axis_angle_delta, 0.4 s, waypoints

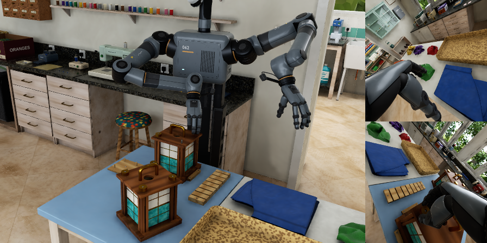R 384 80 203, -2 -1 -100, 95 31 -2, 21, tips 16 26 124, 25 63 124, 6 64 125, -13 42 58. L 453 474 339, -1 0 -100, -71 -70 1, 96, tips 17 13 122, 29 -106 123, 6 -107 125, -18 -107 121. Base. Camera 1789 486 824, -88 -30 -37, -33 94 3

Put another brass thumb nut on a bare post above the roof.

right position: -0.1 -0.1 -0.1; rotation: -0.01 -0.01 1.00 36.1; gripper: 2.7; thumb: 0.0 -0.3 0.0; index: 0.0 0.3 0.0; middle: 0.0 0.3 0.0; ring: 0.0 0.1 -0.1
left position: -0.1 0.0 0.0; thumb: 0.0 0.0 0.0
